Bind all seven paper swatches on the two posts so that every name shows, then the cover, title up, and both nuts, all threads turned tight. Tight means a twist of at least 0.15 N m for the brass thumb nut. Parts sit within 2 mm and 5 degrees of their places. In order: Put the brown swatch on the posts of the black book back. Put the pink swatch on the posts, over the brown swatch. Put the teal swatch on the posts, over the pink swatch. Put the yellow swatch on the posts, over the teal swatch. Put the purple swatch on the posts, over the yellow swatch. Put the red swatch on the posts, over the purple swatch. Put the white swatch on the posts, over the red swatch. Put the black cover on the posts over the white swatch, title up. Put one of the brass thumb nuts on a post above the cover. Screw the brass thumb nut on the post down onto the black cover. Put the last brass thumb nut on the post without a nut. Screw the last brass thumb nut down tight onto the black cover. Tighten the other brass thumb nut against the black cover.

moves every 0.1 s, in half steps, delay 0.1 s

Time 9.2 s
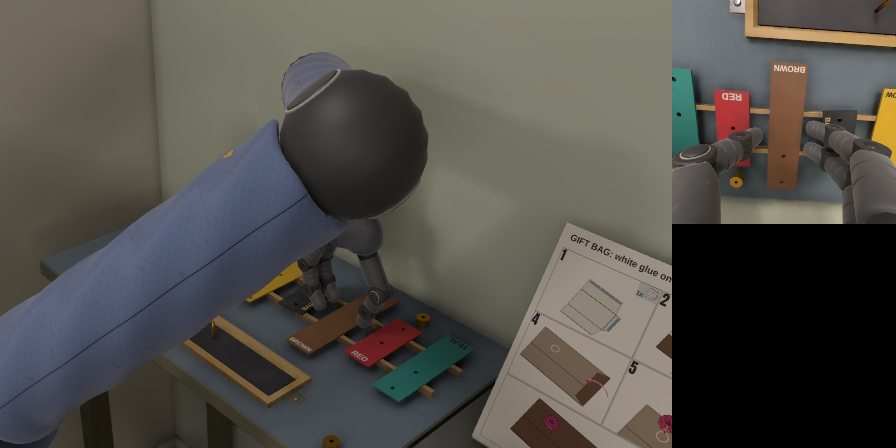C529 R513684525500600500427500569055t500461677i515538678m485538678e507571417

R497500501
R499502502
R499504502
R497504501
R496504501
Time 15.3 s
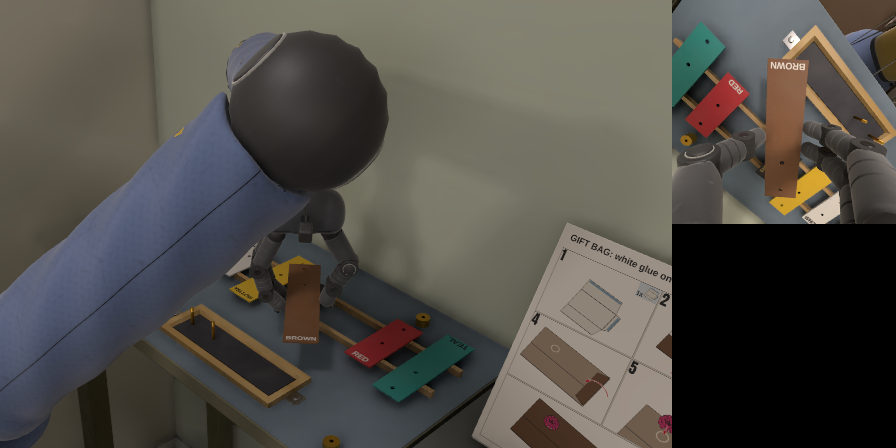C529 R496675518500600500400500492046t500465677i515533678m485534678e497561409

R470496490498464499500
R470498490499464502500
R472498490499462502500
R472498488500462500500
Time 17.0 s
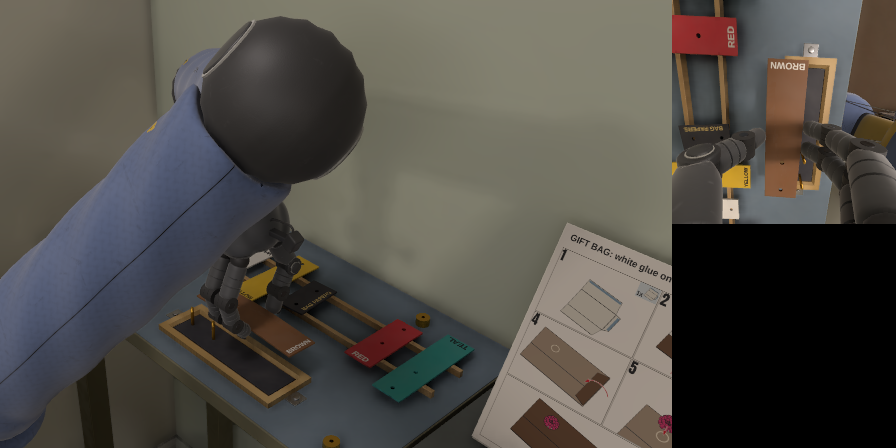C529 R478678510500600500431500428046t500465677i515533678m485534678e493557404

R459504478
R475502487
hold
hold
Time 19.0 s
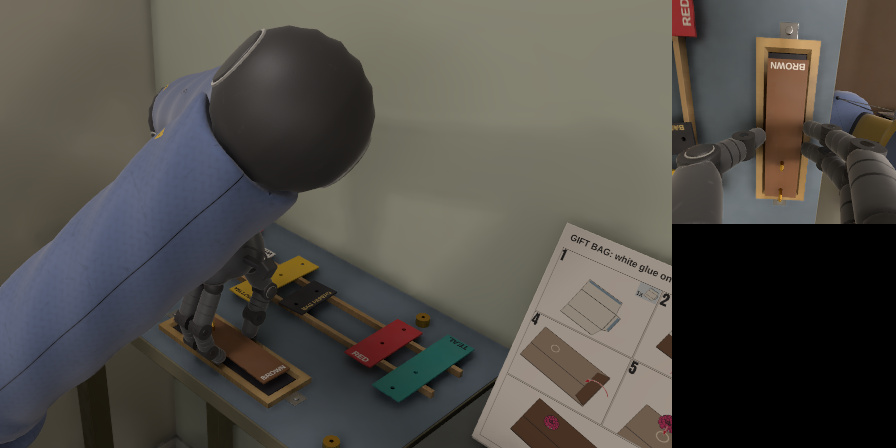C529 R472686506500600500430500428046t500465677i515533678m485534678e495559405

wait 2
Rt500499500
Rt500498500i500502500m500502500
Rt500497500i500503500m500503500
Rt500496500i500505500m500505500
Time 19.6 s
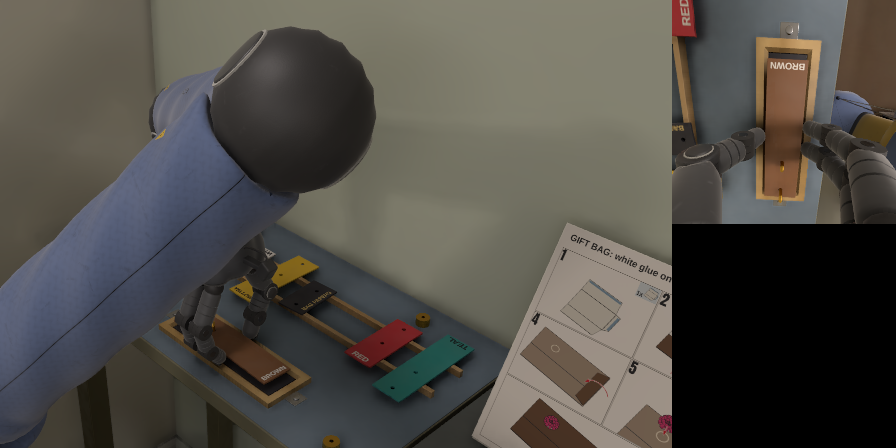C529 R472686506500600500430500428049t500463677i515535678m485535678e495559405

hold
hold
hold
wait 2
R496484501
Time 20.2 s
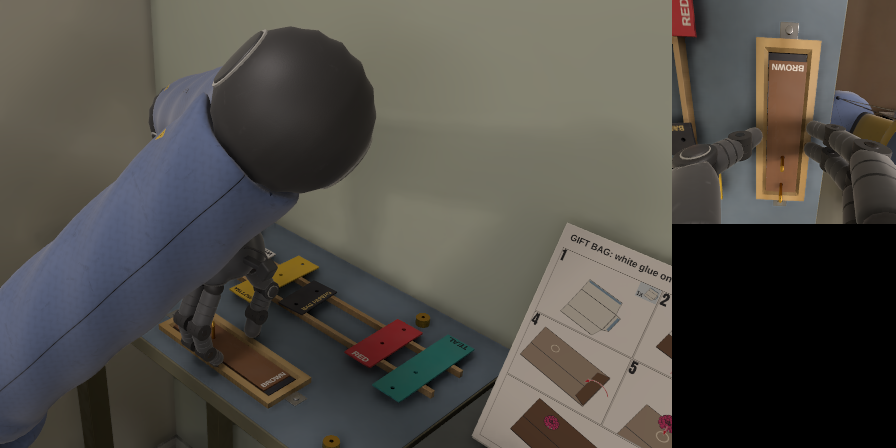C529 R472686506500600500430500428056t500460677i515538678m485539678e495559405

R496472501
R498462499
R497462503500502500500
R494466517500510500500
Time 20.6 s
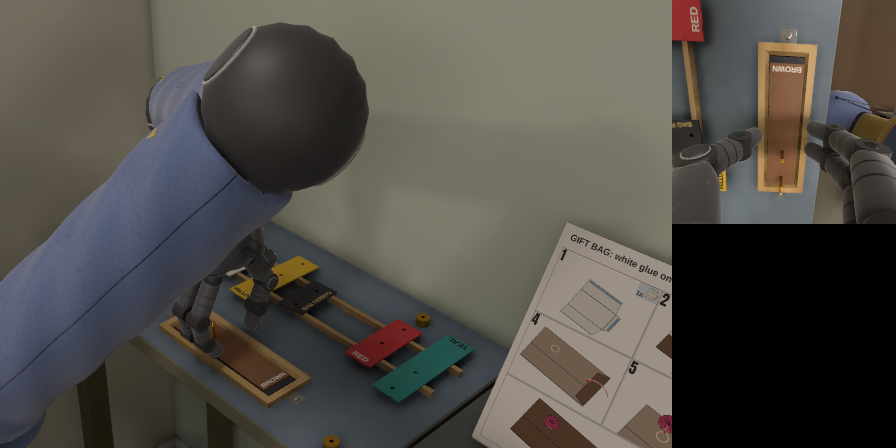C529 R472680506500600500430500428056t500460677i515538678m485539678e493558402

R491474533500520500500e487486525
R488480549500528500500
R485484556500534500500
R486492561500538500500
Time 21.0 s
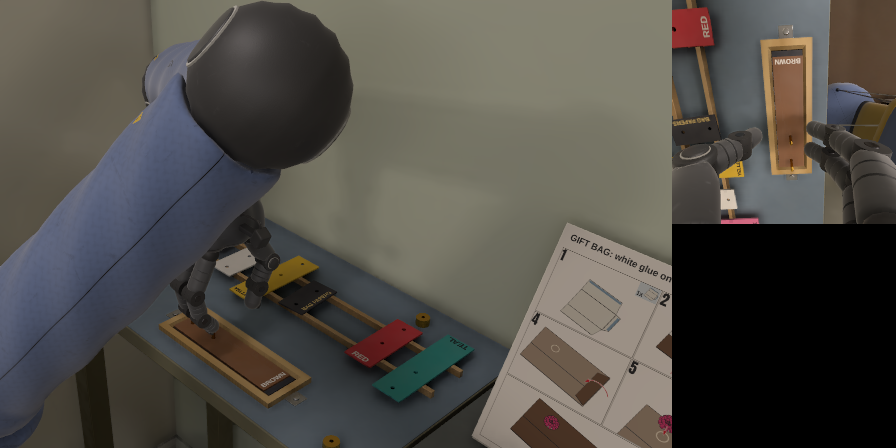C529 R470675514500600500420500441056t500460677i515538678m485539678e491555411

R486496561501538498500
R486498561501538498500e500500561
R486496561502538501500e500502557
R484498560502536501500
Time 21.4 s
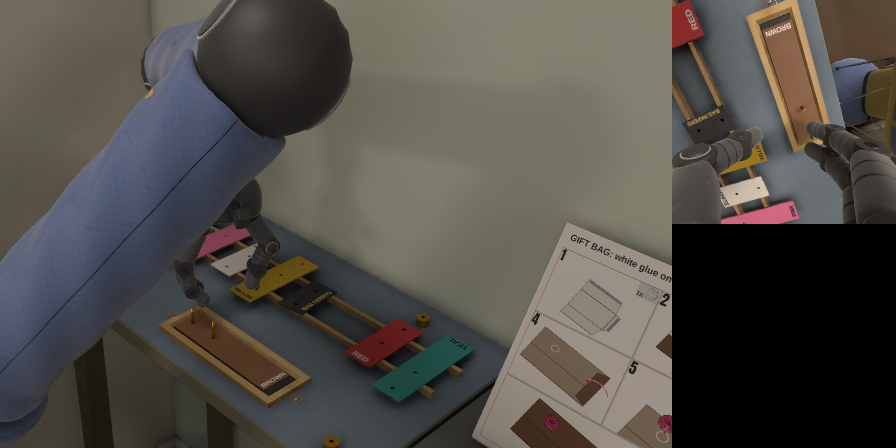C529 R468675527500600499406500466056t500460677i515538678m485539678e490554424

R486498561502536501500
R486498561501538498500
R486498561501538498500
R484500560503536499500e498510556
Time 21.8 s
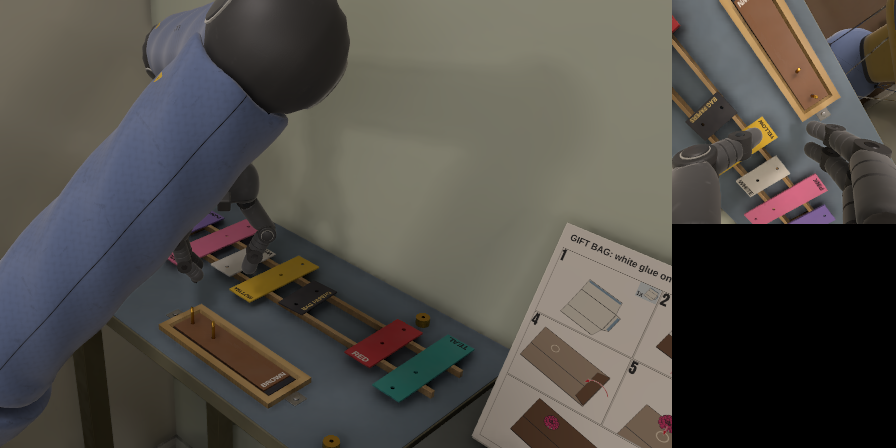C529 R465675540500600499400500493056t500460677i515538678m485539678e490556438

R486498561502536501500e496510554
R484498560502538501500e496512556
R483498562500538500500
R486498561501536498500
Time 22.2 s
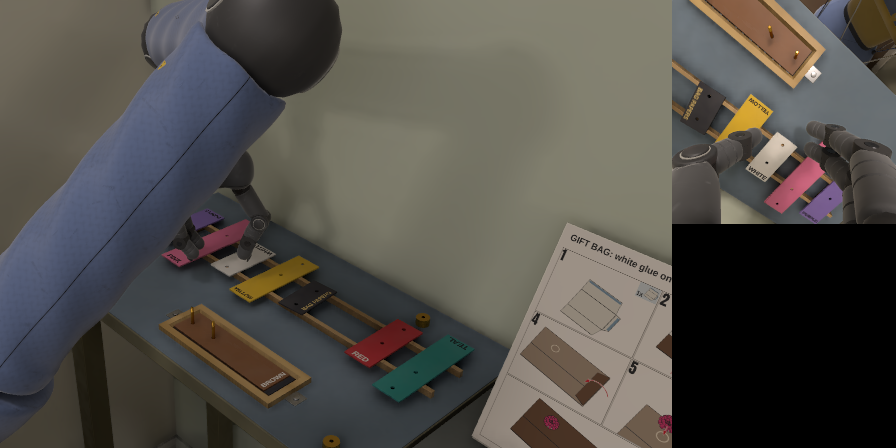C529 R462675553500600499402500521056t500460677i515538678m485539678e489558450

R486498561503536499500
R486500559503538499500
R486502559500538500500
R484508560500536500500e493518559
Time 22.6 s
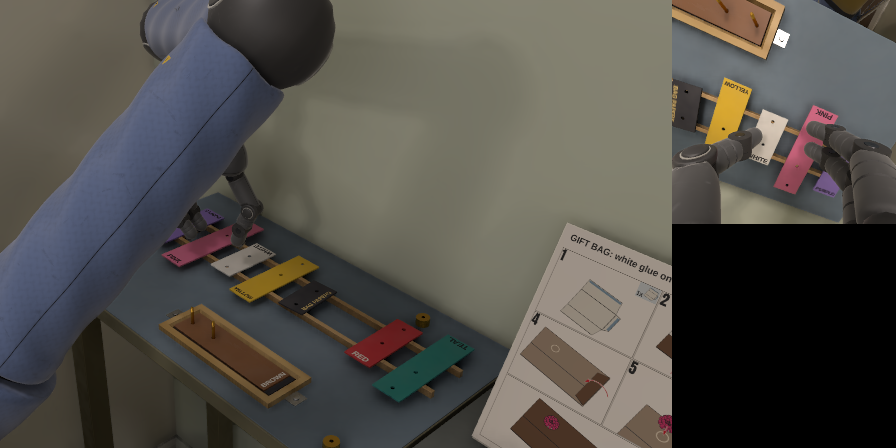C529 R460675565500600499412500547056t500460677i515538678m485539678e487561462

R484518560503536499500e494522559
R488528547503528499500e502528549
R491534533502520501500
R494524517500512500500
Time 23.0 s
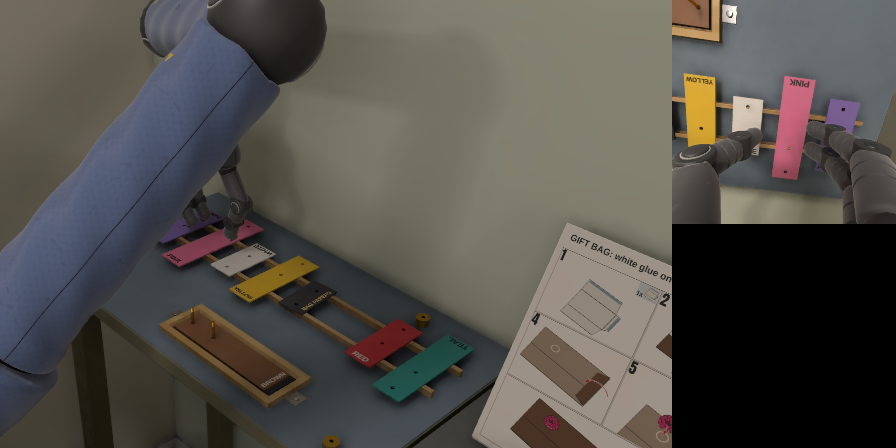C529 R458680577500600499425500566056t500460677i515538678m485539678e487566473

hold
hold
hold
R497502501
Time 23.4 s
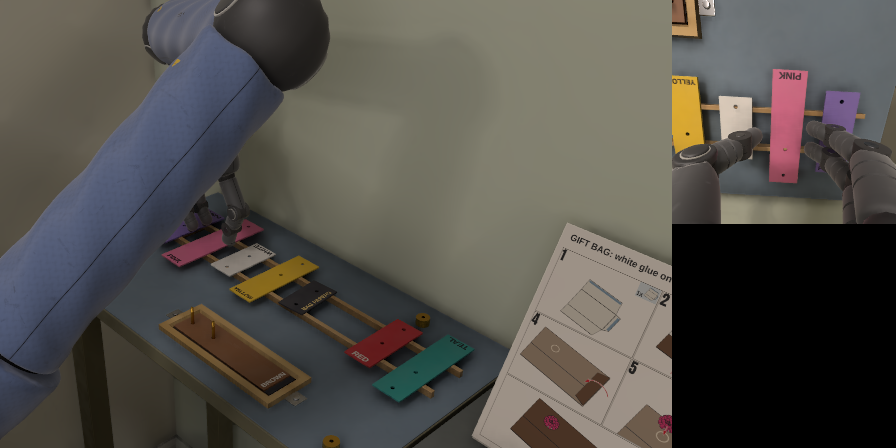C529 R457682578500600499428500569056t500460677i515538678m485539678e487567474

R497508503
R495516502500498500500
R496518501
R497518501
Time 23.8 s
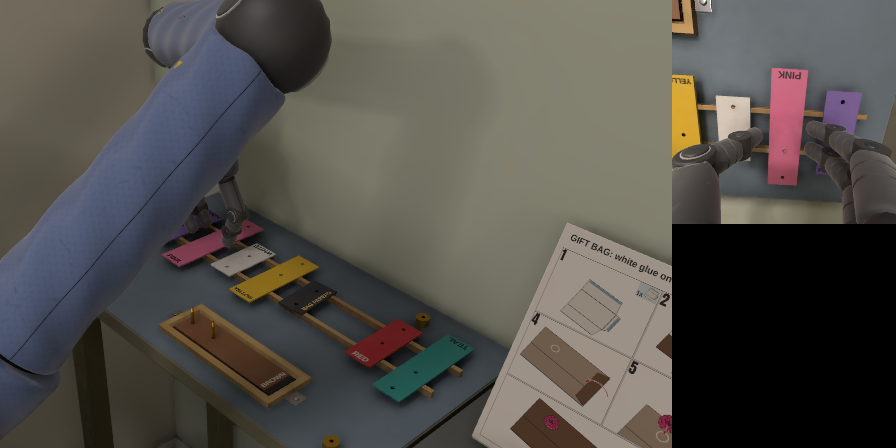C529 R457685578500600499427500568056t500460677i515538678m485539678e488569476

R497514501
R497510501
R497506501
hold
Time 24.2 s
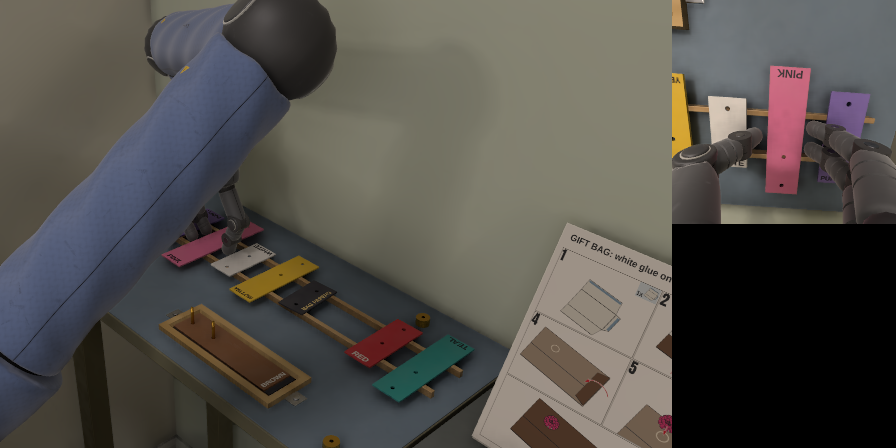C529 R457688578500600500427500568056t500460677i515538678m485539678e489570476

R496500499
hold
hold
R497498501t500505500i500495500m500495500
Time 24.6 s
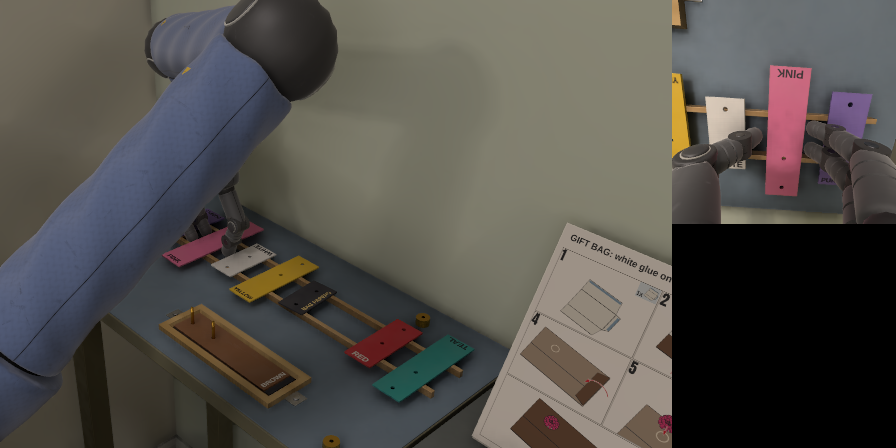C529 R457688578500600500427500568056t500460677i515538678m485539678e489570476

Rt500506500
Ri500495500m500494500
Rt500506500i500495500m500494500
Rt500501500i500495500m500499500
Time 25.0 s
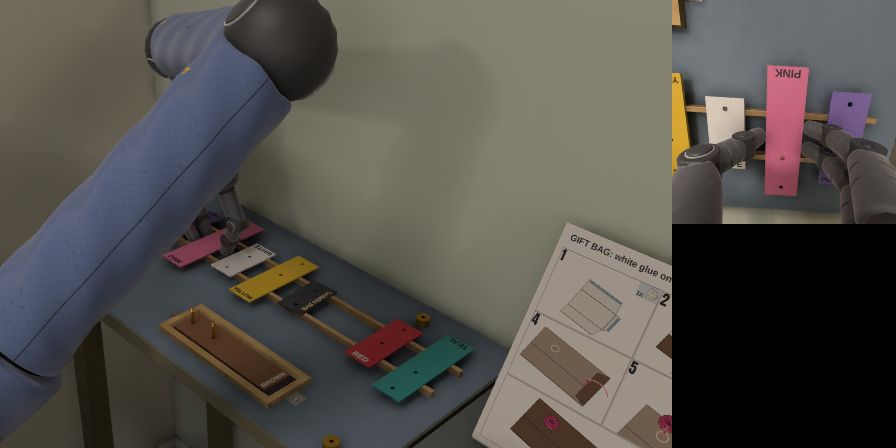C529 R457688578500600500427500568046t500465677i515534678m485533679e489570476

Rt500502499i500499499m500499499
hold
hold
Rm500499500
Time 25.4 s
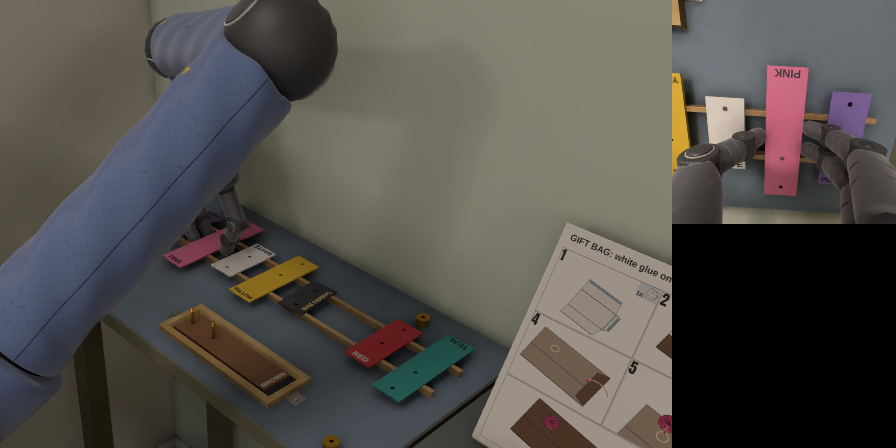C529 R457688578500600500427500568046t500465677i515534678m485534678e489570476

hold
hold
R497494501
R497486501
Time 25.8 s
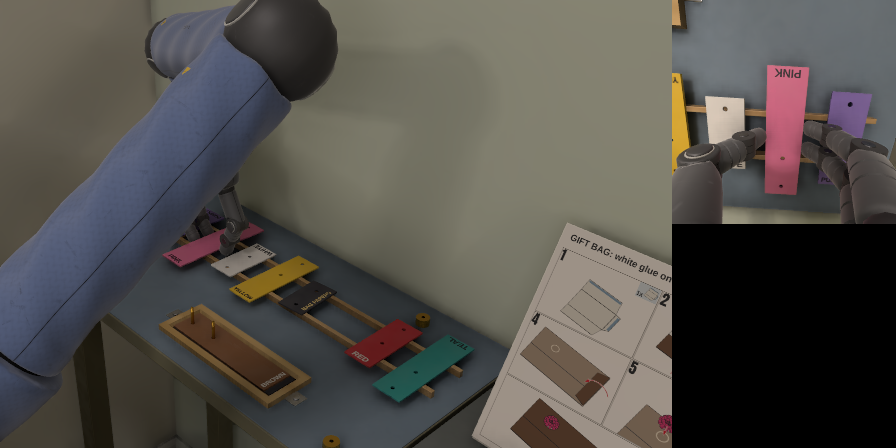C529 R457688578500600500427500568046t500465677i515534678m485534678e489570476

R498476499
R499466497e489482488
R501458485500490500500e488474475
R502454469500480500500e493470459
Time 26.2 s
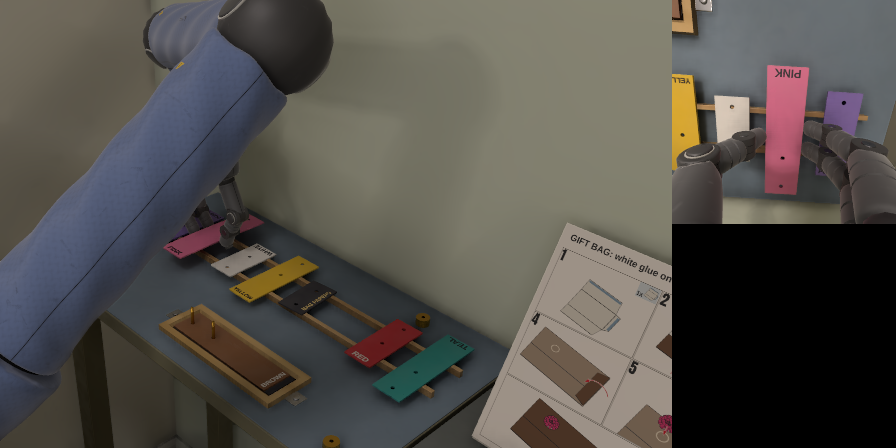C529 R457681577500600500425500566046t500465677i515534678m485534678e487566473

R507460454500472500500e501472448
R508470446500466500500e502474444
R509482442500462500500
R509490442498462499500
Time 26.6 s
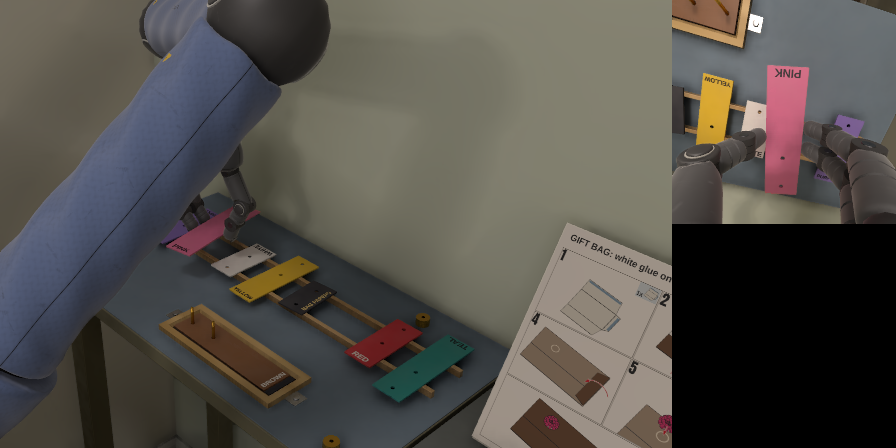C529 R459675566500600501411500546046t500465677i515534678m485534678e487560461

R509496442498462499500
R509498444498462499500
R509498442498462499500e506488445
R509498442498462499500e507488443
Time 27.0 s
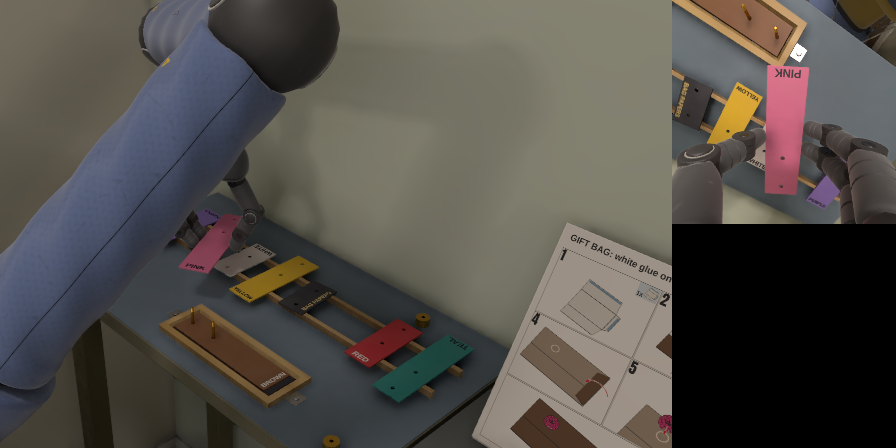C529 R462675554500600500402500520046t500465677i515534678m485534678e489557449

R510498440500462500500e507490443
R509498442500462500500e507492443
R509498442497462501500e507494443
R509498442497464501500e504496444
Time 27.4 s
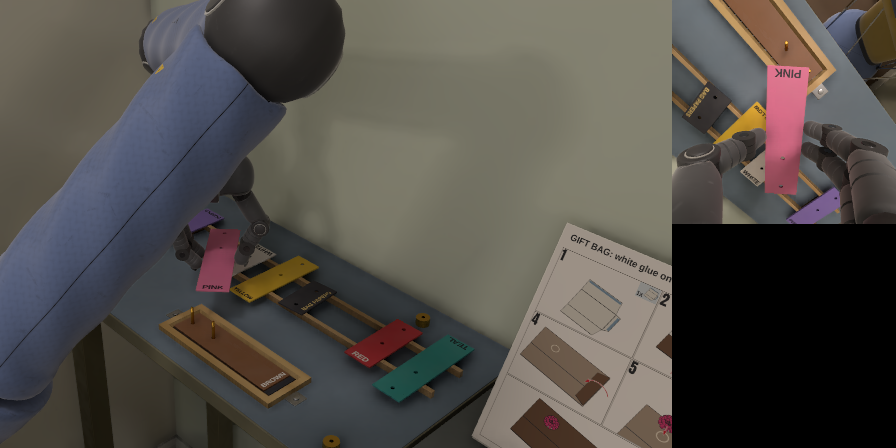C529 R464675541500600501400500491046t500465677i515534678m485534678e490555436

R509498442498464499500
R507498441498462499500
R507498441498462499500
R509498442498462499500
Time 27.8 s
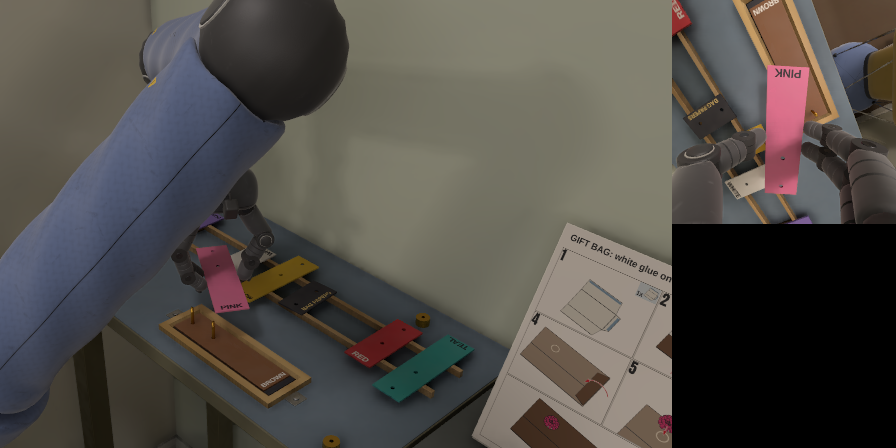C529 R467675528500600500407500464046t500465677i515534678m485534678e491554423

R509498442498464499500e499500441
R509500442498462499500e497500440
R509504444500462500500e501504441
R509512444498464499500e506508445
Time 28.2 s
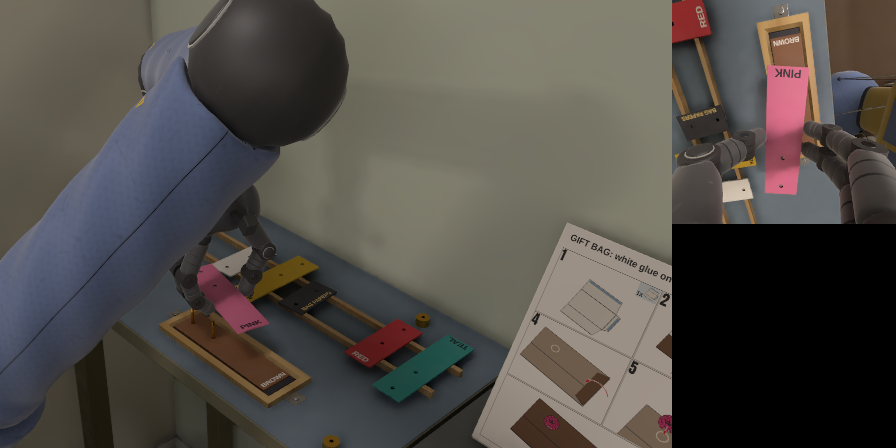C529 R469676516500600501420501440046t500465677i515534678m485534678e490555410

R507520454498470499500e510512459
R505524468498480499500e511512474
R501516484498490499500
hold
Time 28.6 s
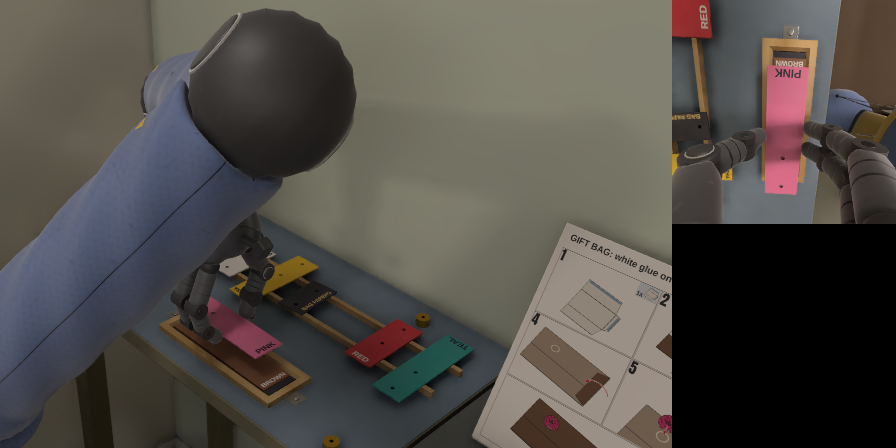C529 R471680508500600500431500428046t500465677i515534678m485534678e492556404

hold
R496498501
R496500499500502500500
R496500499
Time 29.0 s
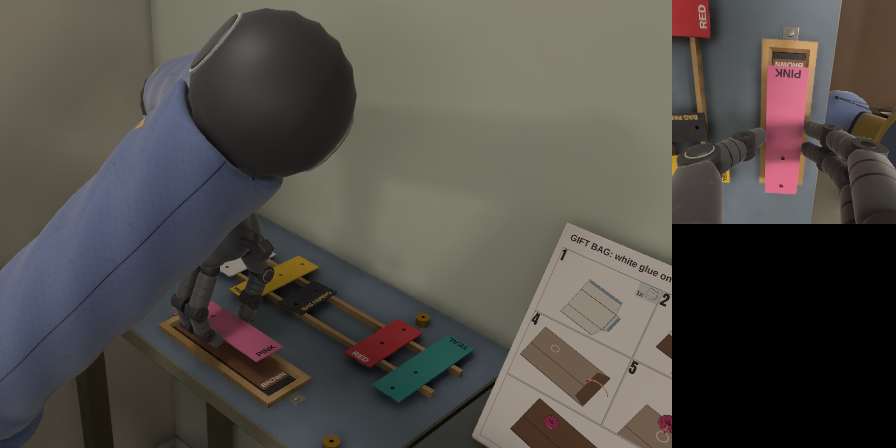C529 R471680508500600500431500428046t500465677i515534678m485534678e492556404

R496502501
R497504501
R497504501
R498506499
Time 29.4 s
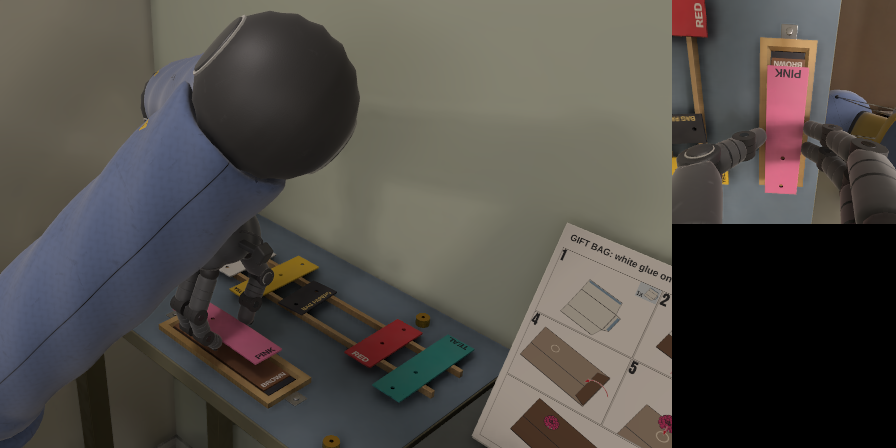C529 R471681508500600500430500428046t500465677i515534678m485534678e492557405

R498510499
R497514501
R497514501
R497514501
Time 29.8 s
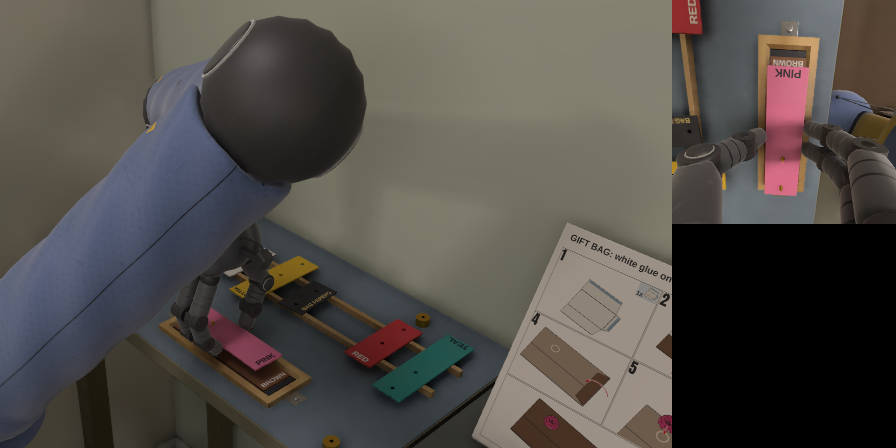C529 R471684508500600500430500428046t500465677i515534678m485534678e494558406

R497510501
R497504501
hold
hold
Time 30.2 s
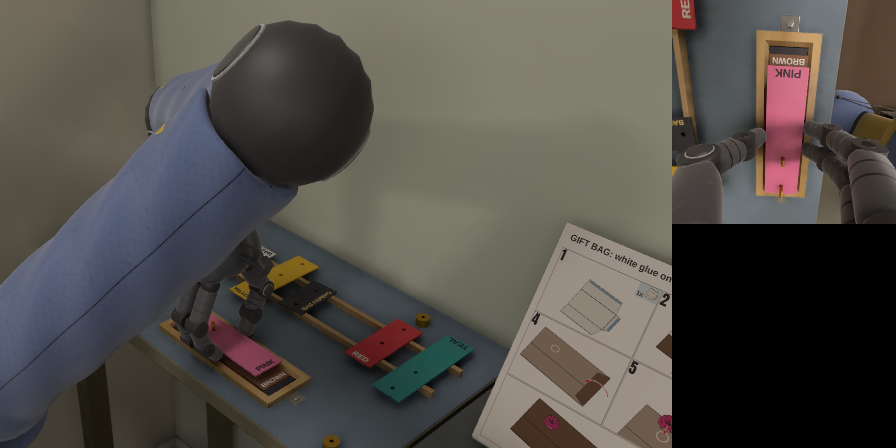C529 R471686508500600500430500428046t500465677i515534678m485534678e495559407

Rt500501500m500499500
Rt500499500i500499500m500499500
Rt500498500i500502500m500502500
Rt500497500i500503500m500503500
Rt500497500i500505500m500504500
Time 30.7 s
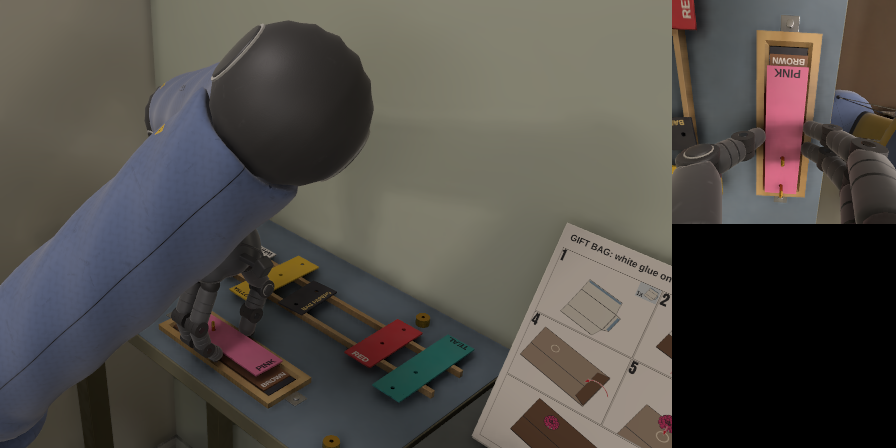C529 R471686508500600500430500428049t500463677i515535678m485535678e495559407

Rt500497500i500503500
Rm500502500
hold
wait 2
R496486501
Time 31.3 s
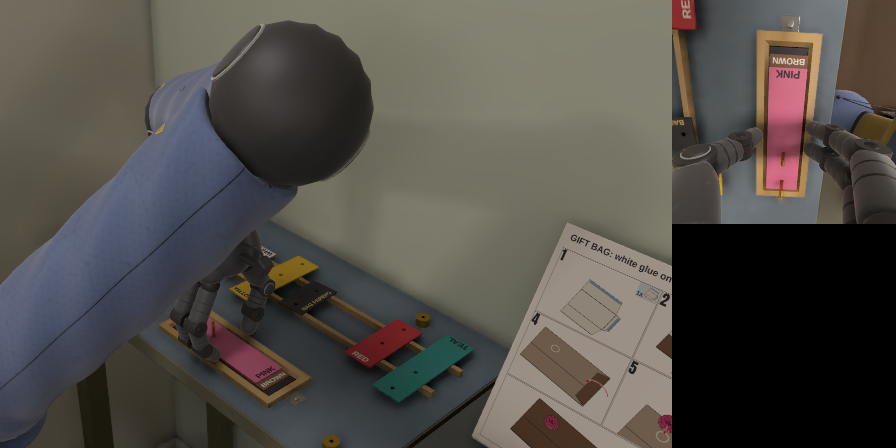C529 R471686508500600500430500428055t500461677i515538678m485538678e495559407

R496472501
R498464499e486488480
R500462500500498500500e484488480
R513466498500490500500e488492479
